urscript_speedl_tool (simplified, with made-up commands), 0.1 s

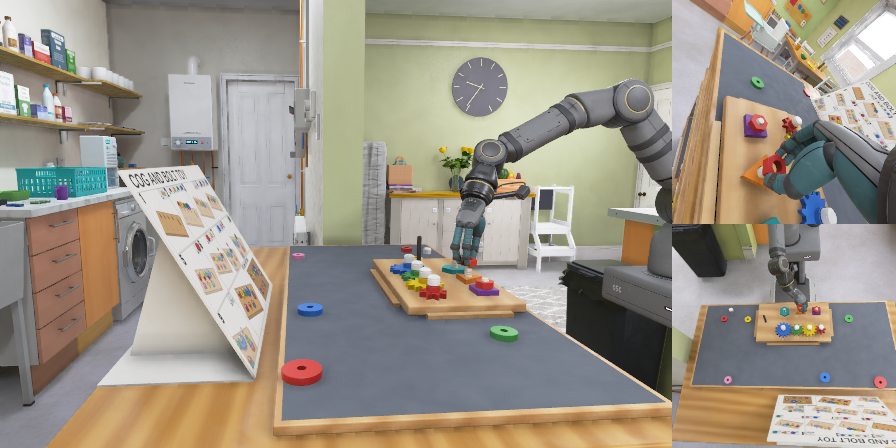R 255 186 842, 0 100 0, -64 0 -77, 22, tips 13 21 104, 17 56 106, 3 56 105. Base. Camera 265, 0 14 99, 100 -1 0

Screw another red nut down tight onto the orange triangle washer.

speedl(in_tool([0.002, 0.005, 0.029, 0.00, 0.00, 0.06]), a=5)
rq_move(230)
set_thumb([0.000, 0.000, 0.000])
set_index([0.000, 0.000, 0.000])
set_middle([0.000, 0.000, 0.000])
set_base([0.000, 0.000, 0.00])
